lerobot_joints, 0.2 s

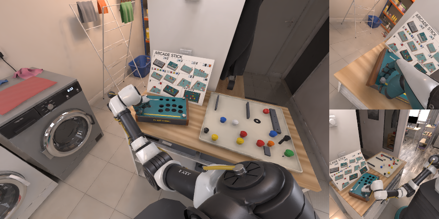R joints 36 -3 82 -29 -91 42, 582 -286 77, -1 0 -100, 67 -75 -1, 23, tips 14 28 124, 25 66 125, 6 66 125, -10 42 56, -22 42 51. Torso joints 364. Base. Head -38 42. Camera 71 -54 611, 57 -46 -69, -61 -79 2
{"j1.pos": 36.1, "j2.pos": -2.8, "j3.pos": 82.1, "j4.pos": -29.4, "j5.pos": -90.6, "j6.pos": 42.0, "grip.pos": 24, "thumb_x.pos": 14.4, "thumb_y.pos": 27.7, "thumb_z.pos": 123.9, "index_x.pos": 24.8, "index_y.pos": 65.5, "index_z.pos": 124.9, "middle_x.pos": 5.7, "middle_y.pos": 66.4, "middle_z.pos": 124.6, "ring_x.pos": -9.7, "ring_y.pos": 42.0, "ring_z.pos": 56.0, "little_x.pos": -22.0, "little_y.pos": 41.5, "little_z.pos": 51.2, "t1.pos": 364.1, "forward.pos": 0.0, "left.pos": 0.0, "turn_left.pos": 0.0, "pan.pos": -37.9, "tilt.pos": 42.0}

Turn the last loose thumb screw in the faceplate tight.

{"j1.pos": 32.5, "j2.pos": 3.5, "j3.pos": 91.1, "j4.pos": -8.6, "j5.pos": -87.3, "j6.pos": 17.7, "grip.pos": 26, "thumb_x.pos": 14.4, "thumb_y.pos": 26.8, "thumb_z.pos": 123.9, "index_x.pos": 24.3, "index_y.pos": 67.6, "index_z.pos": 125.2, "middle_x.pos": 5.7, "middle_y.pos": 66.3, "middle_z.pos": 124.8, "ring_x.pos": -9.7, "ring_y.pos": 39.9, "ring_z.pos": 60.5, "little_x.pos": -22.0, "little_y.pos": 40.5, "little_z.pos": 54.7, "t1.pos": 364.1, "forward.pos": 0.0, "left.pos": -0.1, "turn_left.pos": 0.0, "pan.pos": -37.9, "tilt.pos": 42.0}
